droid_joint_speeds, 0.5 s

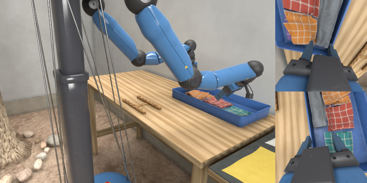R joints 17 30 71 40 -106 -98, 602 -237 115, 6 62 -78, 100 -1 7, 69. L joints -20 35 74 0 -104 -69, 612 17 127, 7 -3 -100, -100 -1 -7, 50. Torso joints 695. Base. Camera -333 -836 478, 52 79 -32, 84 -54 1

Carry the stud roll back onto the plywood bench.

[0.03, 0.01, -0.04, 0.04, 0.00, -0.03, 0.26, 0.00, 0.00, 0.00, 0.00, 0.00, 0.00, 0.47, 0.000, 0.000, 0.000, 0.000]
